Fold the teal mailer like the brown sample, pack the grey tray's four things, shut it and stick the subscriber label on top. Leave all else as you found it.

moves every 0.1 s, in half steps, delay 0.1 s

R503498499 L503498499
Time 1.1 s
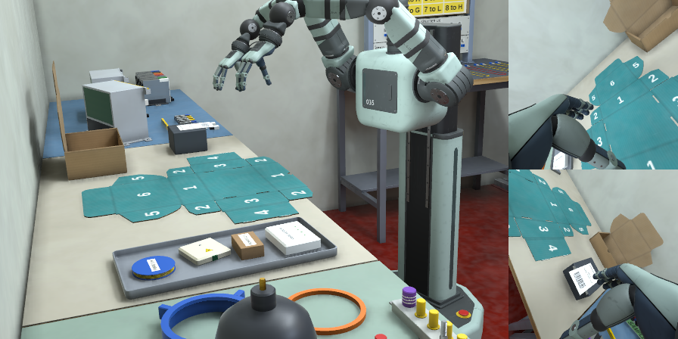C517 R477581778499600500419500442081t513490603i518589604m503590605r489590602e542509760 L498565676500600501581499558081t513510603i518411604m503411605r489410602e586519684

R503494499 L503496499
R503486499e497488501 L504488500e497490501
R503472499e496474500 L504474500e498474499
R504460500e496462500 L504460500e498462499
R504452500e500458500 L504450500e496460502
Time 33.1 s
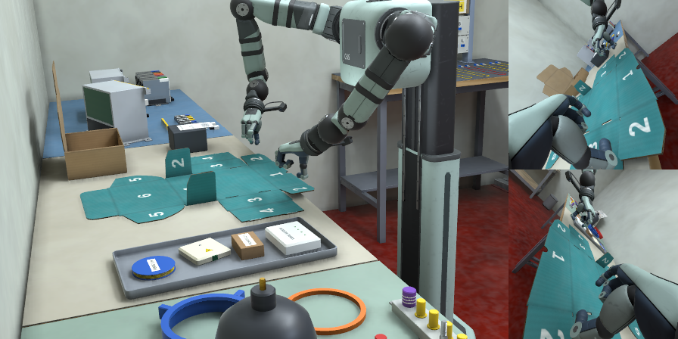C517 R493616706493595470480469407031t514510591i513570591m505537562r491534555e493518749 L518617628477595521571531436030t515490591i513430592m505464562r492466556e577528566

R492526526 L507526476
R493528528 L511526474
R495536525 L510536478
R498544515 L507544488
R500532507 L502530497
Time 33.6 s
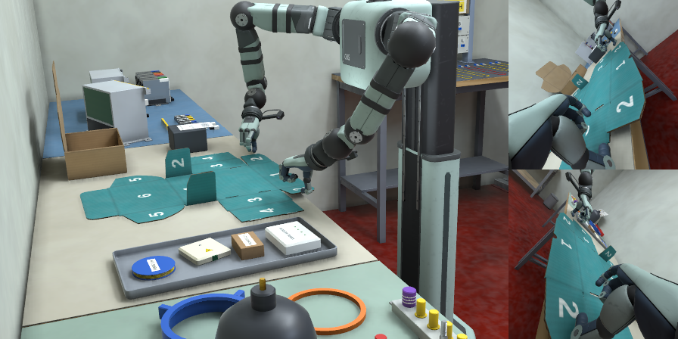C517 R492625712493595470480469407032t513509591i513570591m505537562r491534555e492527753 L520625622476595521571531436032t513491591i513430592m505464562r492466556e577533566

L500510500
L502500501
hold
R501500503 L502494501
R497492505 L500472504
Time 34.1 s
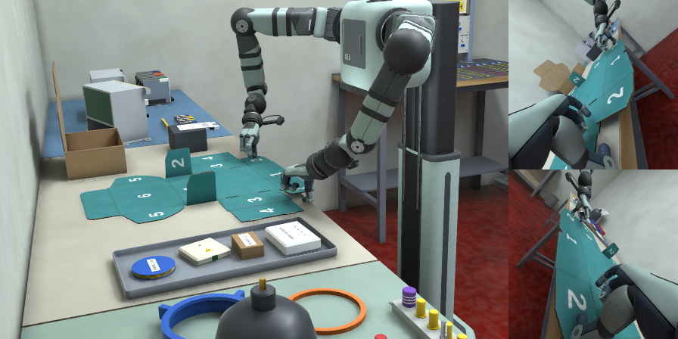C517 R491627712493595470480469407031t513509591i513570591m505537562r491534555e492528753 L520628622476595521570531436032t513491591i513430592m505464562r492466556e576534566

R494484510 L497452512
R493486517 L490460533
R489494524 L485480554
R483500525 L481496565
R482504524 L478500566
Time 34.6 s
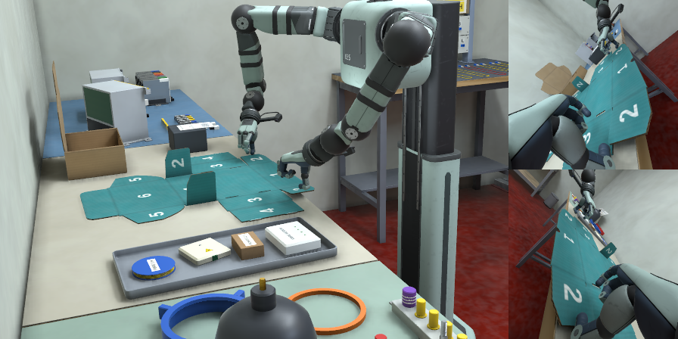C517 R489625716493595470480469407032t513509591i513570591m505537562r491534555e493526756 L517620630476595521570531436032t513491591i513430592m505464562r492466556e571531567

R488512516 L478504566
R498518508 L478506566e440524528
R505514496 L477508563e443524531
R512506486 L477510560e442526536
R515502479 L474512561e442526540
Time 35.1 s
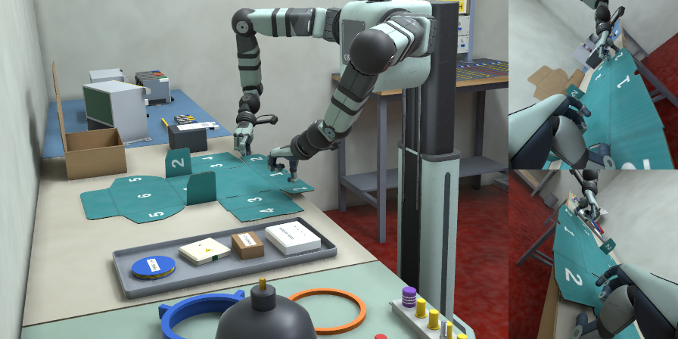C517 R487628718493595470480469407032t512509591i513570591m505537562r491534555e493529757 L511622645477595520571531436032t513491591i513430592m505464562r492466556e559535573

R516502477 L476512558
R516502477 L484506535
R517502478 L495500513
R517502478
R517502478t503500500
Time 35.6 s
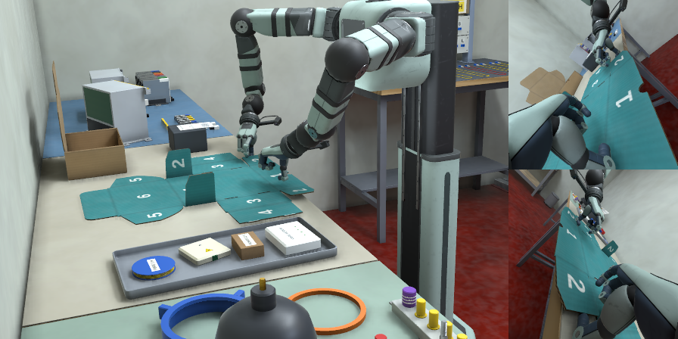C517 R490628713493595470480469407032t511509591i513570591m505537562r491534555e492529753 L506624656477595520571531436032t513491591i513430592m505464562r492466556e549539581

hold
R506502494
Rt504499500
hold
hold
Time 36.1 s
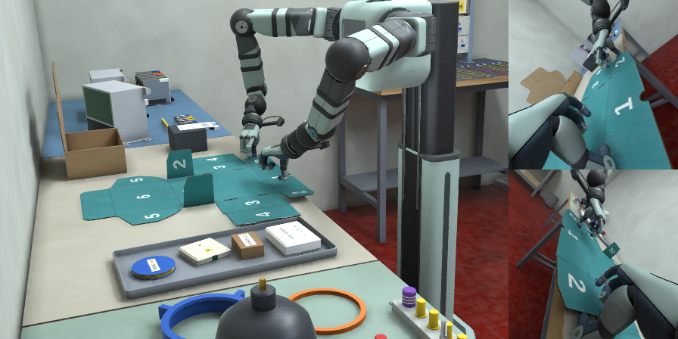C517 R491628711493595470480469407032t512509591i513570591m505537562r491534555e492529753 L506624656477595520571531436032t513491591i513430592m505464562r492466556e549539580

hold
L504500498
hold
hold
hold
L512494472
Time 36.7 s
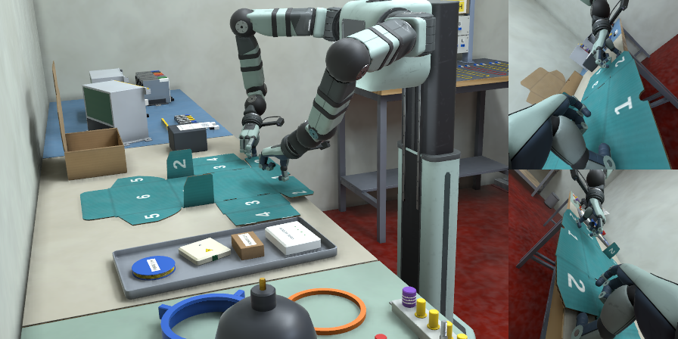C517 R491628711493595470480469407032t513509591i513570591m505537562r491534555e492529753 L506624656477595520571531436032t513491591i513430592m505464562r492466556e549539580

L522490446
L527488433
L529488434
L526488434
L525490433e565482468
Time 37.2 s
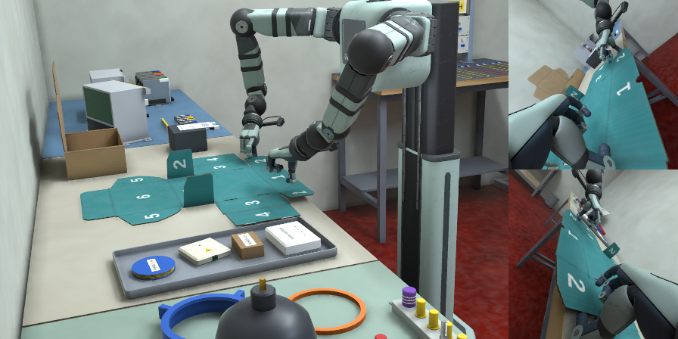C517 R491628711493595470480469407032t513509591i513570591m505537562r491534555e492529753 L512622642476595521571531436032t513491591i513430592m505464562r492466556e559535573

L525494433
L525498433
L523502432
L520508438
L512528463
